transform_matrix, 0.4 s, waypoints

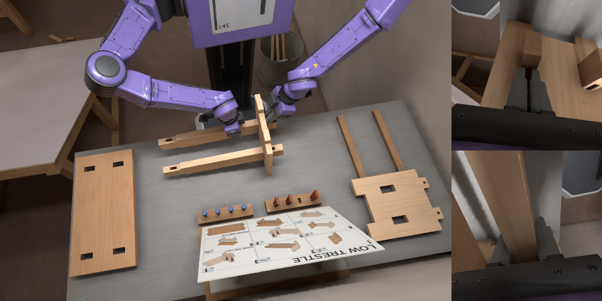R 361 -75 96, 1 19 -98, -100 3 0, 28. L 363 43 160, 0 -39 -92, 100 -2 1, 8. Base. Camera 819 -171 1031, -39 4 -92, 20 98 -4
right matrix: -0.024 -1.000 0.006 0.361 -0.982 0.025 0.186 -0.075 -0.186 -0.002 -0.983 0.096; gripper: 0.028
left matrix: 0.022 1.000 0.002 0.363 0.919 -0.019 -0.395 0.043 -0.395 0.011 -0.919 0.160; gripper: 0.008
base: 0.000 0.000 0.000

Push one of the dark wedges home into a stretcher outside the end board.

right matrix: -0.019 -1.000 0.009 0.361 -0.982 0.020 0.189 -0.075 -0.189 -0.005 -0.982 0.098; gripper: 0.000
left matrix: 0.018 1.000 -0.006 0.362 0.919 -0.019 -0.395 0.044 -0.395 0.002 -0.919 0.162; gripper: 0.024
